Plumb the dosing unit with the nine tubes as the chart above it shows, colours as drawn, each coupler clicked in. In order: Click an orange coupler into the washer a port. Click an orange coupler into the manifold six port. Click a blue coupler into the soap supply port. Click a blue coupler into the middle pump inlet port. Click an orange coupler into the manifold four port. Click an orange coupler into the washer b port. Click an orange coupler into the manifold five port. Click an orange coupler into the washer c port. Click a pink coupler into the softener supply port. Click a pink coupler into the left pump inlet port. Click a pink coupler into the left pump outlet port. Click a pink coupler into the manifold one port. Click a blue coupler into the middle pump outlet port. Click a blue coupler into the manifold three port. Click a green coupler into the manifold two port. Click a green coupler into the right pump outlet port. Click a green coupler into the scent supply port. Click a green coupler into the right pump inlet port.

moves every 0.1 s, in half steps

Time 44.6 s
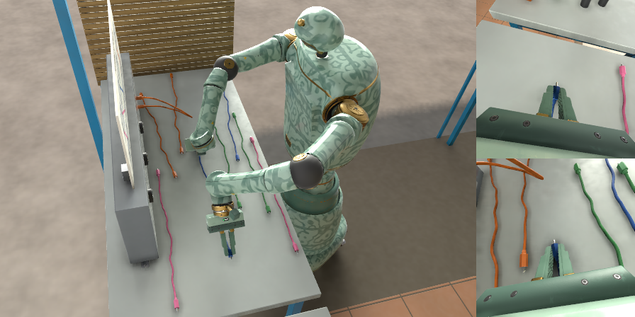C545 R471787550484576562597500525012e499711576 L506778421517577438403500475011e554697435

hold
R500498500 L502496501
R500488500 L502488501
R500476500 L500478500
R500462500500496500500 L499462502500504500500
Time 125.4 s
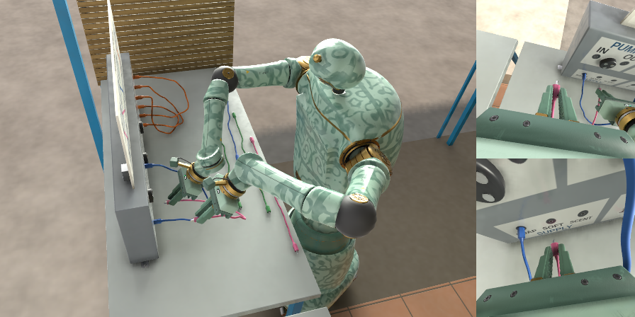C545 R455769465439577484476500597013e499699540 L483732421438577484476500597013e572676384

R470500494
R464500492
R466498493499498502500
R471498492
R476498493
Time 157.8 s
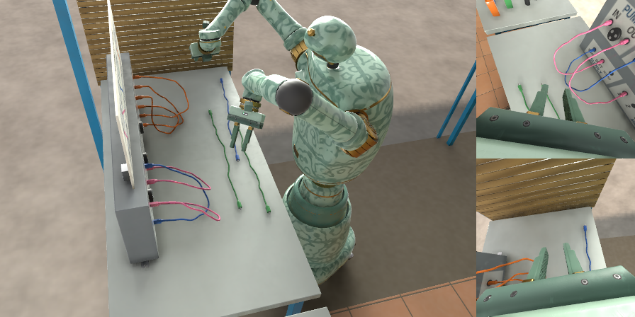C545 R472732629478577560594500534030e527671651 L510732494475576441408500539029e544657466

B484462469
B484461469
B486464471
L502498501 B488469475
B490476481
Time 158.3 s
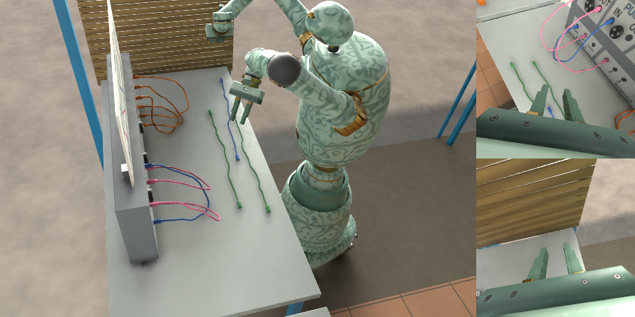C545 R487732665485577562597500524030e543671681 L509732527469576443413500549029e539657494

B493484488
B497493494
hold
hold
hold
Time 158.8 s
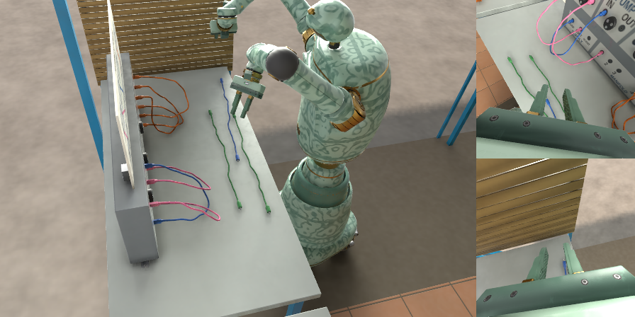C545 R490732671486577563598500522030e548671686 L510732533467576444414500551029e539657500

hold
R503516500 L503512502500494500500
R502536494 L502528501500486500500
R500564490 L500550503500478500500
R501584488 L502568504500470500500
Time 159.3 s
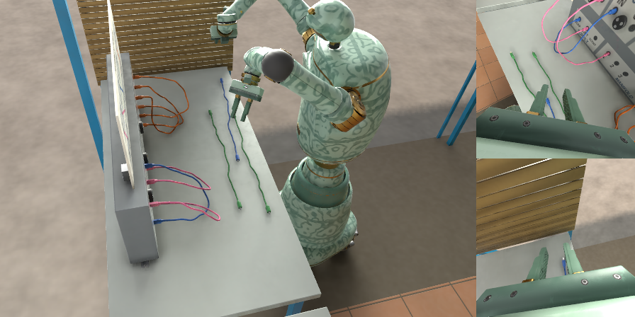C545 R491740670486577563598500521030e544675686 L510738533473576441409500542029e535661503

R502598487 L504578505500464500500
R503604485 L504582505500464500500
R503604485 L505584506500462500500
R502594487 L505582506502462501500
R503572490 L504580508502466501500
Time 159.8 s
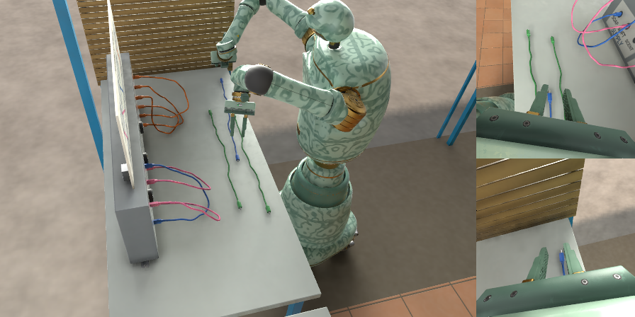C545 R491768667486576563598500521030e534689683 L511761535495576436400500508029e525680511

R501548491 L504572508500470500500
R502522494 L504552505500476500500
R501506498 L503532502502486501500
L502514501502494501500
hold
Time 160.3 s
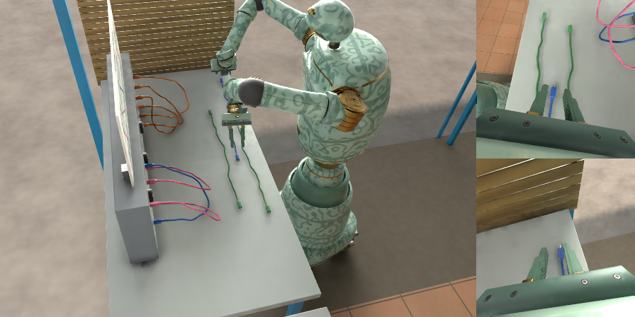C545 R491774666486576563598500521030e532693682 L511773536507576436401500489029e521691513

hold
hold
hold
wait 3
R504510501500504500500 L501510496500498500500e497514493
R507524500500508500500 L502524494500496500500
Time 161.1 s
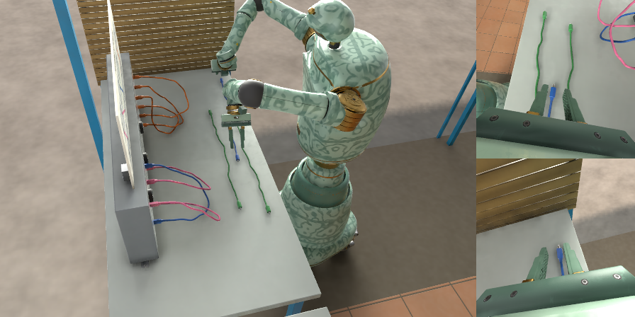C545 R492776666488577563598500519030e531693681 L511775536508577436401500488029e521692513

R507534500500510500500 L503534492500494500500
R506538502500508500500 L503538492
R504536501500506500500 L501536496500496500500
R503530500 L501530498500498500500
R500520500 L503522500
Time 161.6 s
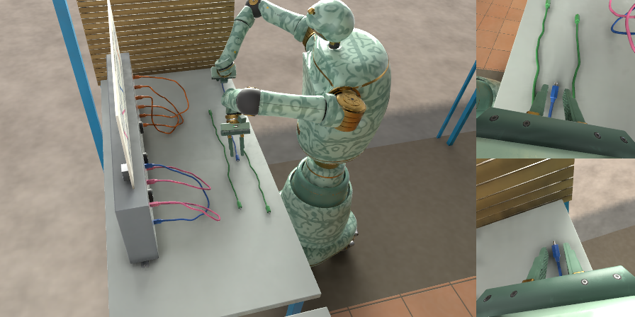C545 R492785666491576564599500514030e529699679 L511784535510576436401500484029e520700513

R501514498 L502514501
R501506498 L502506501
hold
hold
hold
R502500501500500500469 L500500500500500500470
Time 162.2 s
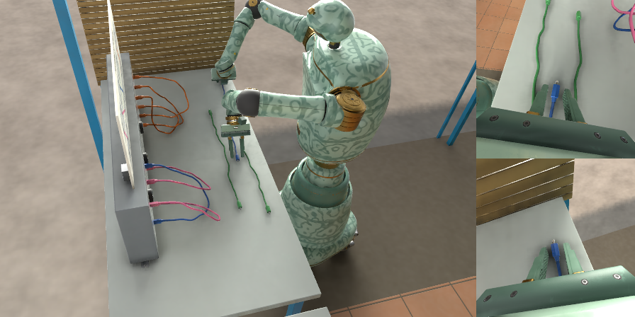C545 R492787666491576564599500514030e528701679 L511786535510576436401500485029e520701513

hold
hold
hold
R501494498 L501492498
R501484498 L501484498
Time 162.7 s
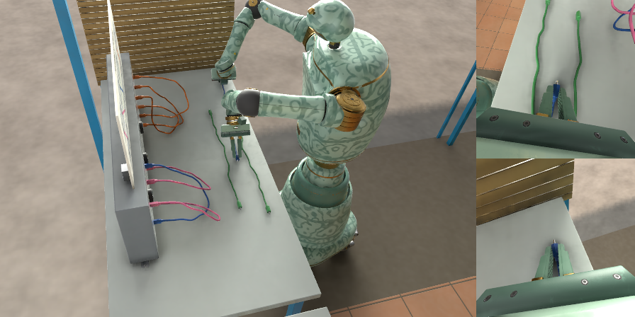C545 R493786666491576564599500514012e528701679 L511785535510576436401500485011e520701513

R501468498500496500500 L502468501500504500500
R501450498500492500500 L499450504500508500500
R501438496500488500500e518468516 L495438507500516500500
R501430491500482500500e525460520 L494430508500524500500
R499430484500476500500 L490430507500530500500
